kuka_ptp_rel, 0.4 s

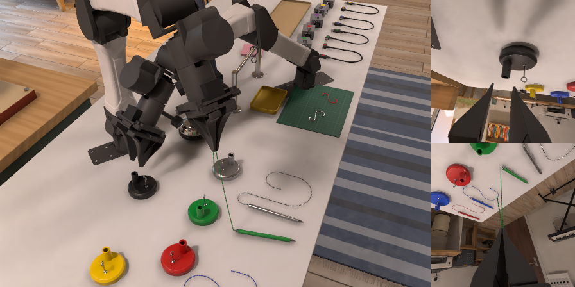R joints 14 2 80 64 94 9, 417 -216 236, 56 7 -82, -8 100 3, 2. L joints 77 55 45 36 94 3, 209 -309 74, 22 -67 -71, 95 31 0, 30. Camera 905 -460 714, -67 34 -66, 47 88 -3

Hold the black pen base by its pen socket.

R: GRIP(2.0)
